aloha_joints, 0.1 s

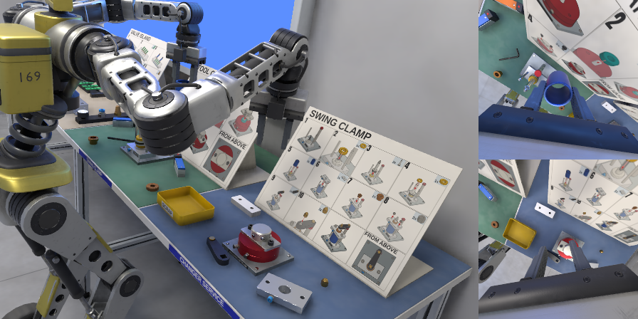R joints 107 111 -84 112 100 -102 -28, 269 -493 246, 17 13 -98, 53 -85 -2, 42. L joints 100 9 -87 90 -80 95 -81, 405 -30 234, -1 1 -100, 30 -95 -1, 47. Torso joints 360. Base. Camera -435 -1015 567, 70 60 -40, 69 -72 12
[1.748, 0.160, -1.520, 1.563, -1.392, 1.658, -1.422, 0.43, 1.869, 1.932, -1.472, 1.957, 1.747, -1.781, -0.484, 0.39, 0.360, 0.000, 0.000, 0.000]

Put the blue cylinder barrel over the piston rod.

[1.749, 0.162, -1.517, 1.566, -1.392, 1.657, -1.420, 0.34, 1.735, 2.000, -1.362, 1.861, 1.724, -1.802, -0.551, 0.39, 0.358, 0.000, 0.000, 0.000]
